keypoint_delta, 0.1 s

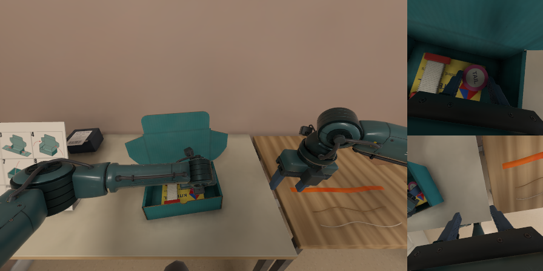R 228 368 279, -11 99 12, 99 11 -1, 65. L -27 490 381, -8 86 50, 99 0 16, 55. Base. Camera 529, 0 58 81, 100 0 0

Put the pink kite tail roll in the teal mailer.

R500500500 L500509499494500499506500501 B500500500
